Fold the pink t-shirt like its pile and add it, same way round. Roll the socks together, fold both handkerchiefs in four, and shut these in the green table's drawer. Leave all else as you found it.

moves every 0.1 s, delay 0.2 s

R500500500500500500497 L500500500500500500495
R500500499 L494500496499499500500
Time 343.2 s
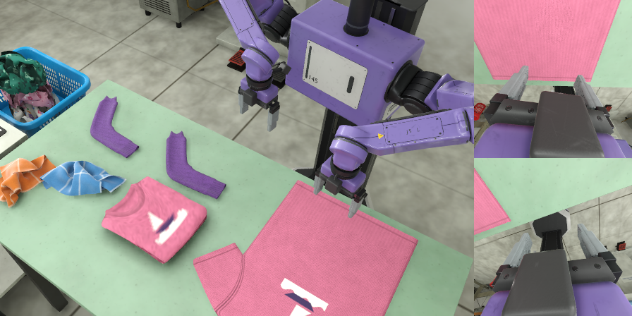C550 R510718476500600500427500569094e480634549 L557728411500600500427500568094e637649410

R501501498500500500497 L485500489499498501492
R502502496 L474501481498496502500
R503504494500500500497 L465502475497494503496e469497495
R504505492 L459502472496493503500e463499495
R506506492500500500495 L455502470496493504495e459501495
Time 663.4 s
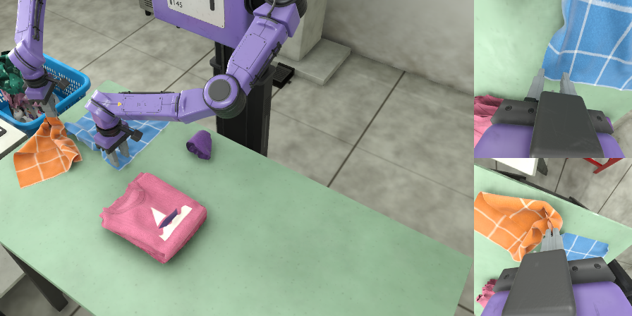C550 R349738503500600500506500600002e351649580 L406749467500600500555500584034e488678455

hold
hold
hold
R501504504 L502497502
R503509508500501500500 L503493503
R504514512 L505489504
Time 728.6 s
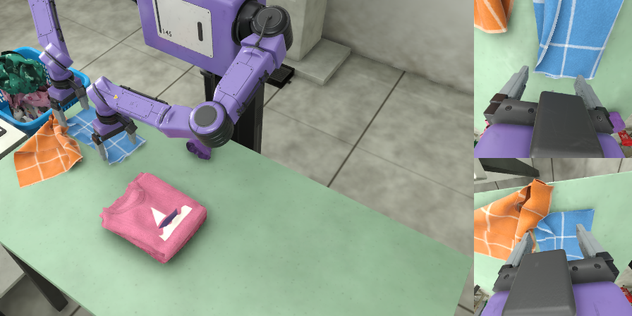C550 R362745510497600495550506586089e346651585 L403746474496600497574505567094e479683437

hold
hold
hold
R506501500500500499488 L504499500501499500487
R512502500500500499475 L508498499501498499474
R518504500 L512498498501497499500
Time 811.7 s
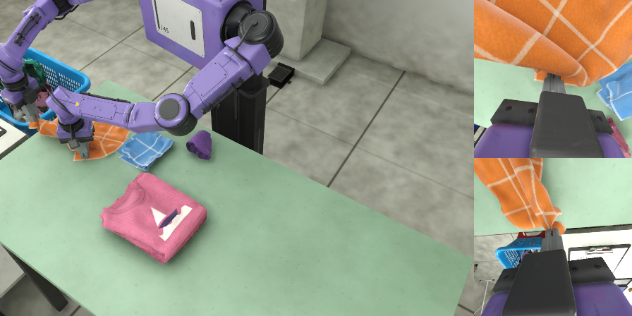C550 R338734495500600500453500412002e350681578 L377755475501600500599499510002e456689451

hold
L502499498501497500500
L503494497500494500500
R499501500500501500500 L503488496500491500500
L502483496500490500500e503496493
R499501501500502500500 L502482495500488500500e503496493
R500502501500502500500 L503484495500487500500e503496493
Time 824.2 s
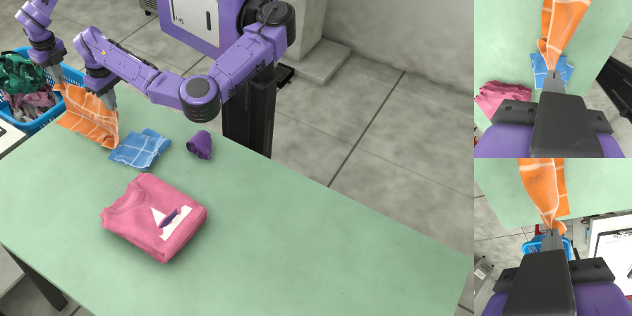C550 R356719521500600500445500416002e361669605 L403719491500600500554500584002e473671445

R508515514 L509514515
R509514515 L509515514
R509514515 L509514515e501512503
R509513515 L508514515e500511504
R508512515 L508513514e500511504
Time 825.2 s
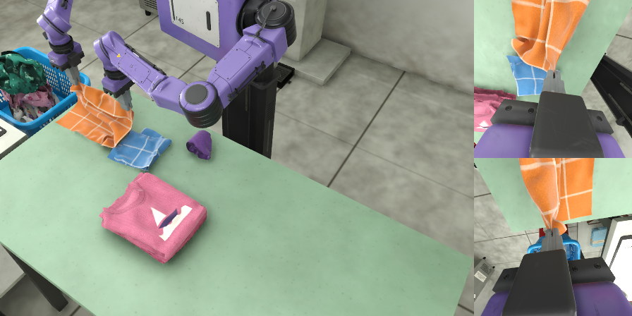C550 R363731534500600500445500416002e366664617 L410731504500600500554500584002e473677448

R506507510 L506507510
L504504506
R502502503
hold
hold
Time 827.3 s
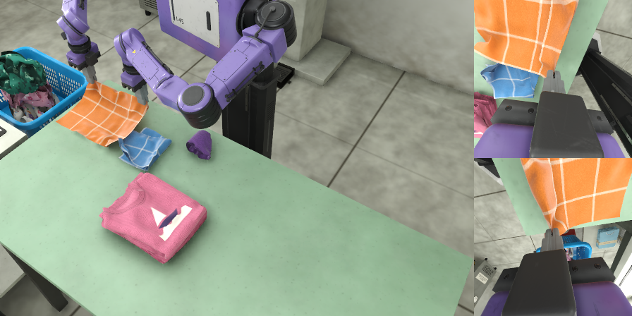C550 R372739545500600500445500416002e371658625 L420737517500600500554500584002e472681451

hold
hold
L500500500
hold
hold
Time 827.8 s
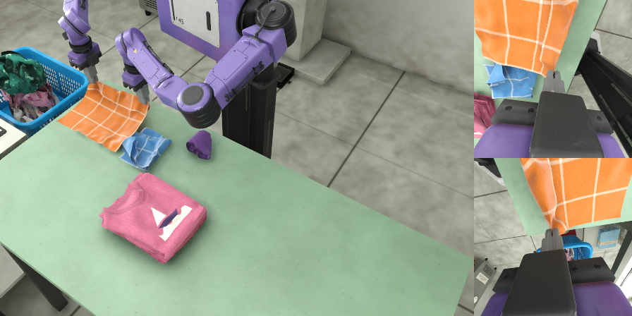C550 R372739546500600500445500416002e371657625 L420737517500600500554500584002e472681451

hold
hold
hold
hold
R498500497499500501500 L498500496499500501500
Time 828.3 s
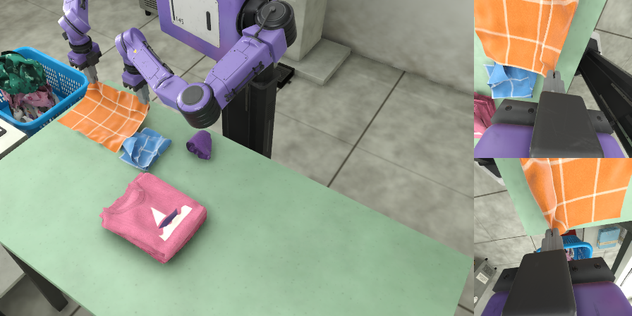C550 R372739546500600500445500416002e371657625 L420737517500600500554500584002e472681451

R495499493497500502500 L495500492497500502500
R492499489496500503500 L492501488496500503500
R490499486495500504500 L491501485495500503500e501499499
R489499484494500504500 L490501483494500504500e501499499
R489499483493500505500 L489501482493500504500e501499499
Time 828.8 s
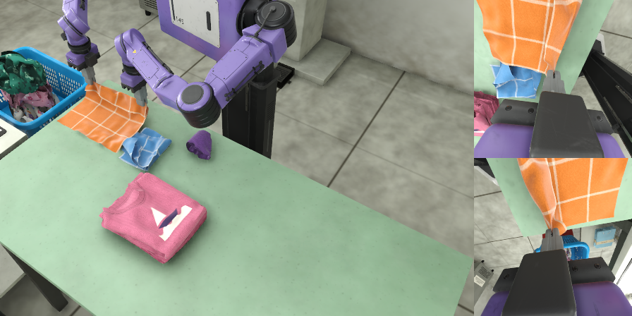C550 R369739542497600496445495416002e370658624 L417738514497600496555505584002e472680450

R489499484493500505500 L489502482493500505500
R489499484493500505500 L489502482493500505500
R489500484492500504500 L489503483493500505500
R490501484492500504500 L489503483493500504500
R490503485492500505500 L489504483492500505500e500501500
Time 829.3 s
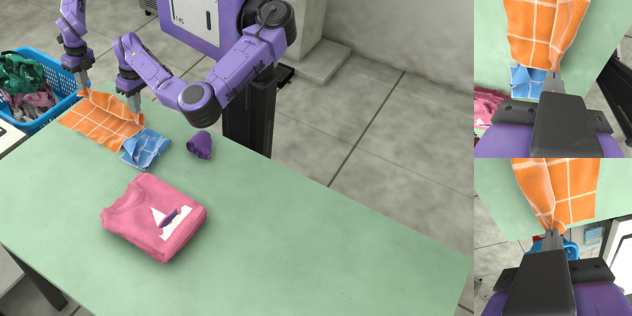C550 R364739535490598486446483418002e369660623 L412738506490598485554518582002e472679450

R489504485493500505500 L489505483492500505500
R489505484493500505500 L490506484492500505500
R490506484492500505500 L490506484493500505500
R491506485492500505500 L490506485493500505500
R492506487493500505500 L491506486493500505500e501504501
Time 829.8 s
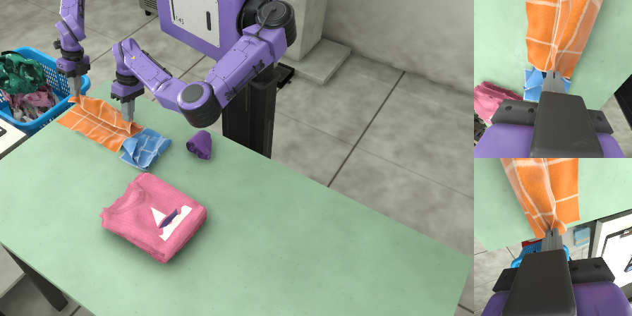C550 R359741528483595475448470420002e369662621 L407741498483595474552531579002e472679450

R493505488494500504500 L493506488494500504500
R494505491495500503500 L495505490495500503500
R496503494 L496503494
L498501497
hold
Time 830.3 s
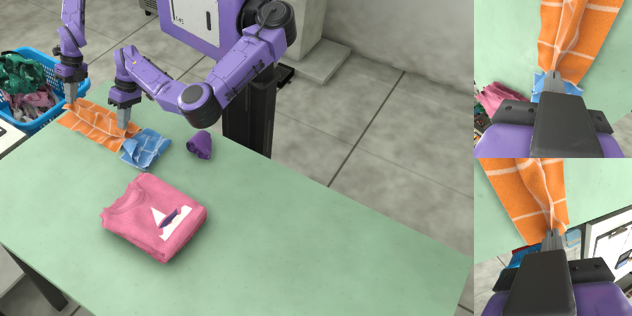C550 R356743523478592467450460423002e368664620 L404743493478592466550540577002e472680450

hold
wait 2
R502500502 L502500503
R503501504 L504500506
R504502507 L506501509
R504502507 L506501510
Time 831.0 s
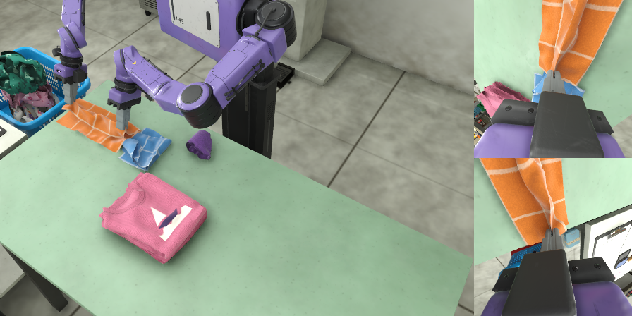C550 R357743523478592467450460423002e368664621 L404743494478591466550540576002e472680450

R504503507 L506502509
R504504505 L504502506
R502505503 L503503503501500500500
R501506501502500499500 L501504502502500499500e502506501
R500507501504500498500 L501507500503500498500
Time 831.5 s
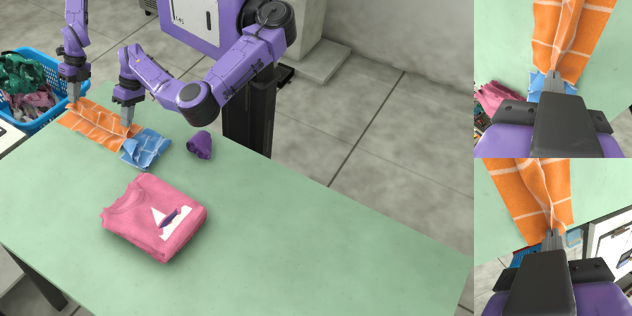C550 R358745526478592466450460423002e369662622 L407744497478591466550540577002e471680451

R500508500506500496500 L500509500504500497500
R500509500507500496500e497514492 L500510499505500497500
R500509500507500495500 L500510500506500496500
R501509501507500495500 L500510500506500497500
R500507500506500496500 L500508500505500497500
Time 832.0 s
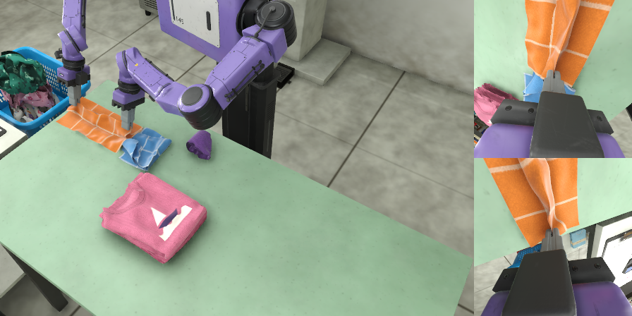C550 R358749526483595475448470420002e368667619 L407748497482594472552533579002e473683451

L500505500
R500502500502500499500 L500502500502500499500
hold
hold
hold
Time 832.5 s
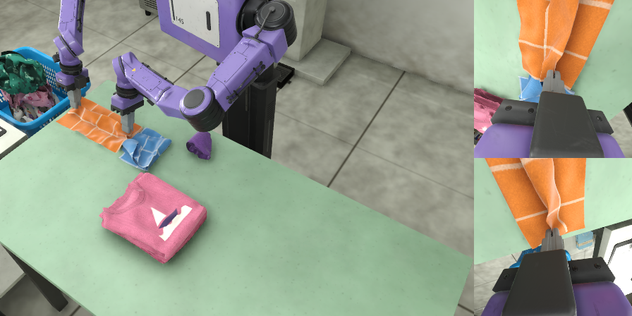C550 R358751526487597480447476419002e367669617 L407750497485596477553527580002e473684451

R499502499503500499500 L500502499503500498500
R499504499505500497500 L499505498506500496500e504506500
R499506498508500495500 L498507497509500494500e505508500
R499507498509500494500 L498508498510500493500e505508500
R499507498510500494500 L497508498511500493500e504507500
R499507499510500494500 L498508498511500494500e503507501
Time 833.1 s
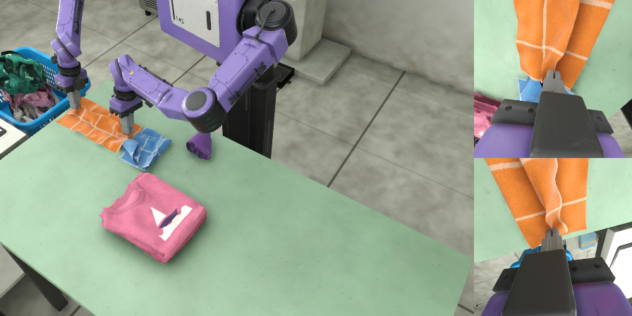C550 R358752526491599486446484417002e365673613 L406752497490598485554518582002e475686451

R499506499508500495500 L498506498510500495500e502505501
R499505499507500496500 L499505498508500496500e501505502
L499504498505500497500
R499502500502500498510 L499504499502500498510
R499502500501500499505 L499504499500500499505
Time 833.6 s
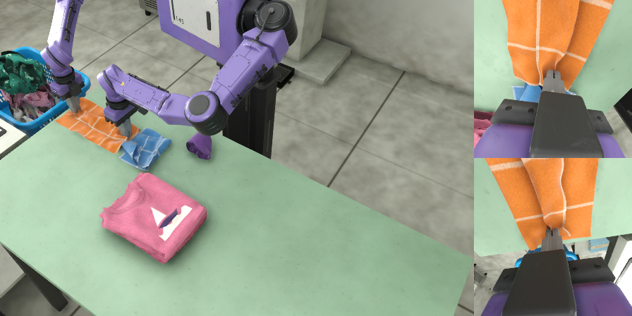C550 R357755526499600499446499416002e364678606 L405754496499600499555501584002e476688451

R499502499 L499504498500500500505
R499502498500500500506 L499504498
R498502497500500500512 L499504497500500500506
R497502496 L498504495
R496502495500500500506 L497504494500500500506
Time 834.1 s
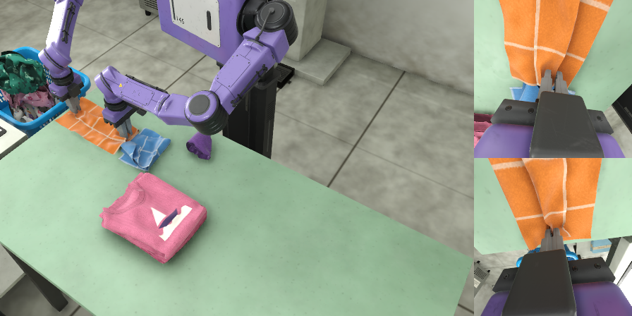C550 R357755525500600500446500416016e364678606 L405754496500600500555500584016e475688451

R496502495 L496504493
R496502495500500500507 L496504493500500500506
R496502494 L496504493
R496502494500500500506 L497503494500500500506
R496502494 L497503494
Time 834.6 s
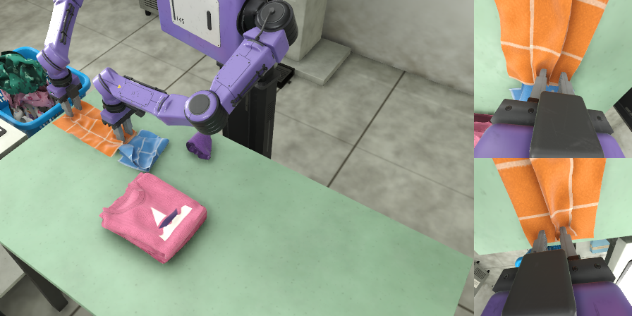C550 R356755524500600500446500416029e363679604 L404754494500600500555500584027e475687451

R496502495500500500506 L497503494500500500506
R497502495 L497503494
R497502496500500500506 L497503495500500500506
R498502497
R498501498 L498502497
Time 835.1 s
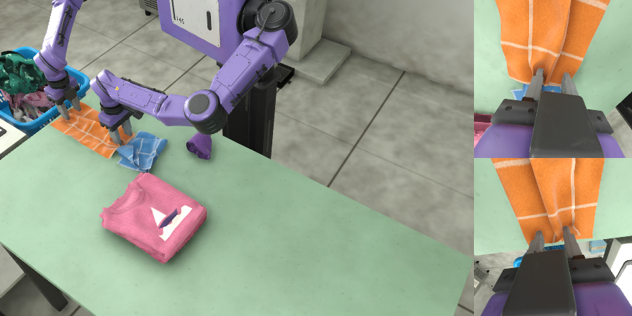C550 R355755522500600500446500416046e363680602 L403754492500600500555500584044e475687451

R498499498 L499500498
R499496499 L499497498
R499490499 L500491499e501499498
R500485500 L500485500e501496497
R500483500 L501483501e500494497
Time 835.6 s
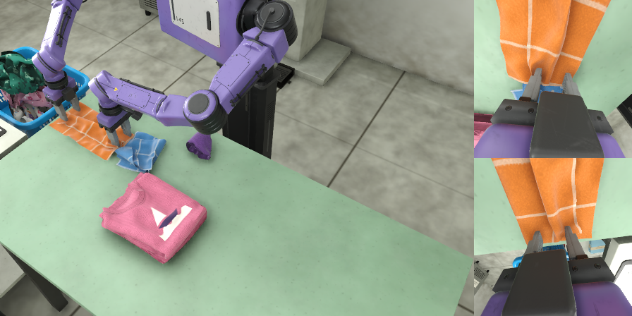C550 R354754521500600501446501416047e363679602 L402754491501600500555500584044e475686451

R501484500 L500485500e499493497
R500490500 L500490500
R500496500
hold
hold
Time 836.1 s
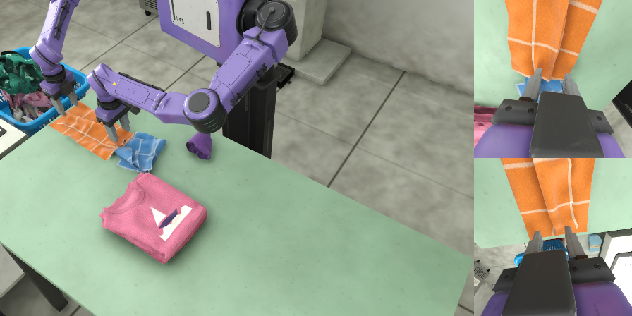C550 R354748521500600500446500416047e362677603 L402748491500600500555500584044e475684449

hold
R503500501499500501494 L500500502499500501494
R506500502497500502487 L500500505497500502488
R509500504496500503500 L500500507496500503500
R510500505496500503493 L500500508496500503494
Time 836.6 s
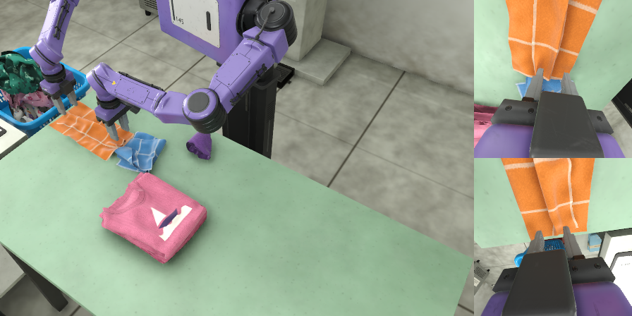C550 R355748521499600499446499416034e363677604 L402748492499600499555501584032e475684450

R511500505496500502500 L500501508496500503500
R511501504496500502493 L500501509496500503493
R510501504496500502500 L500501508496500502500
R509501504497500502495 L500501507497500502495
R507501503 L500501505498500501500
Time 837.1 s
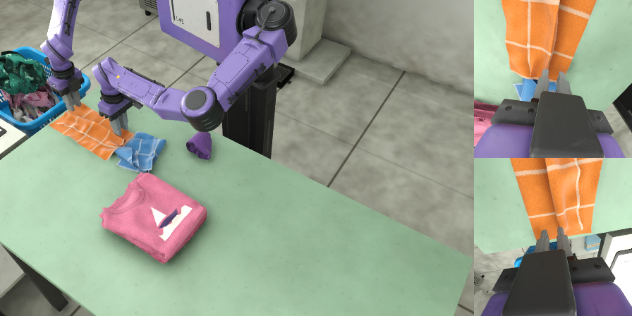C550 R360748523495600493446491416020e364674609 L402748495495600493555509583019e473683451

R505502501499500501500 L500502503499500501500
R502505500 L500505501
R501509500501500499500 L500509501501500499500e501507503
R500512500502500498500 L500512501502500498500e502509504
R500514500503500498500 L500514500503500498500e502510504
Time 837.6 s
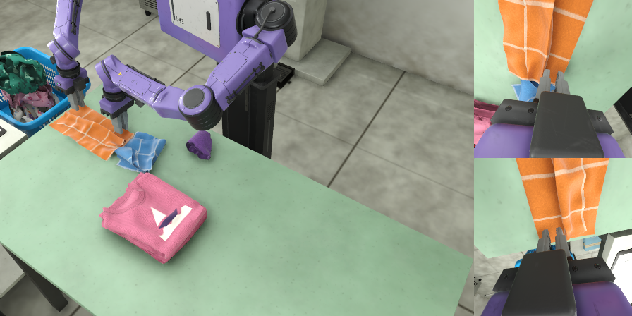C550 R361750524494599491446489417015e364674610 L402750497494599491555511583014e472684452

R500513500503500498500 L500513500503500499500
R501511500502500499505 L500511500503500499505
R500506500 L500506499
R499503499501500500507 L500503499501500499507
R498502498500500500500 L499502497500500500500
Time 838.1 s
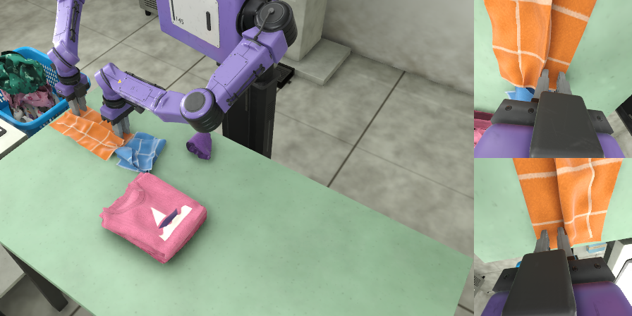C550 R361755524496600495446494416019e364677607 L402755497496600495555506583019e473687453

R497502496500500500507 L497502496499500500507
R497502495 L496502494
R496502495500500500507 L497502494499500500507
R496502495 L497502494
R496502495500500500507 L497502494500500500507
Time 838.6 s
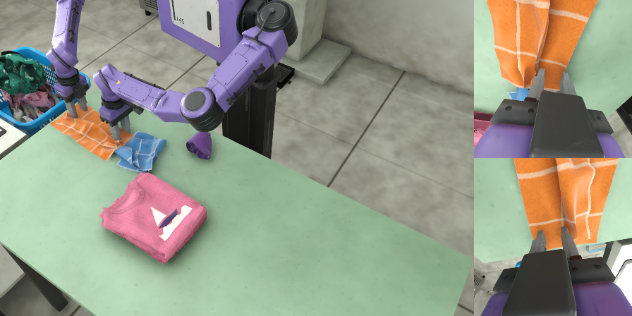C550 R361754522496600495446494416041e364678606 L401754496497600495555506583040e473687453

R496502494 L496502493
R497502495500500500506 L496502494500500500507
R497502495 L497502494
R497502497500500500500 L498502495501500500500
L498502496
